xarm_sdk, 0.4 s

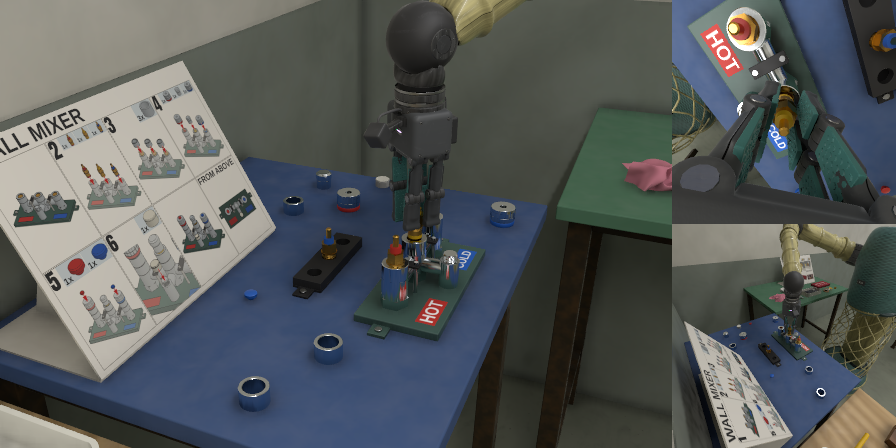R 761 97 965, 0 0 -100, 84 -54 0, 19. Camera 335 876 1390, 52 -73 -45, -82 -58 -1
arm.set_servo_cartesian([761.3, 96.7, 965.1, -180.0, 0.3, 57.6])
arm.set_gripper_position(146)

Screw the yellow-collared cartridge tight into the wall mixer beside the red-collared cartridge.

arm.set_servo_cartesian([761.7, 96.6, 954.3, -180.0, 0.3, 57.6])
arm.set_gripper_position(3)
